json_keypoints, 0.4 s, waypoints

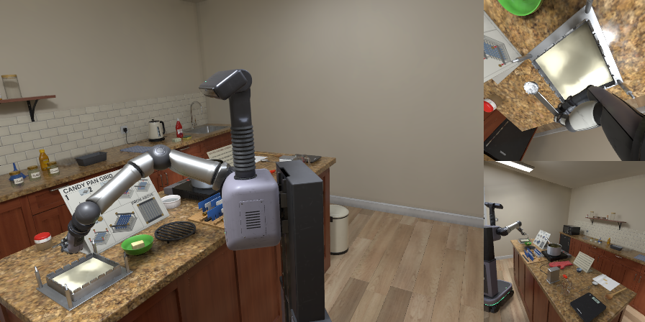R 664 -120 155, 83 -52 -19, -11 18 -98, 0, tips 12 34 104, 19 42 105, 5 43 105, -8 36 47. Base. Camera 127 937 657, -7 -96 -26, -99 9 -8
{"arm": {"points": [564.2, -57.4, 177.2, 665.1, -121.8, 164.3, 662.9, -118.3, 144.7], "thumb": [11.7, 34.2, 103.8], "index": [19.2, 42.0, 105.3], "middle": [5.1, 43.0, 105.5], "ring": [-8.4, 35.7, 47.3]}, "base": [0.0, 0.0, 0.000]}

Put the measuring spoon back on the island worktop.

{"arm": {"points": [565.6, -66.8, 154.6, 666.1, -128.4, 130.1, 663.9, -121.4, 111.5], "thumb": [17.5, 65.3, 85.7], "index": [15.1, 24.8, 96.3], "middle": [4.0, 27.0, 95.5], "ring": [-8.3, 35.3, 47.7]}, "base": [0.1, 0.1, 0.000]}
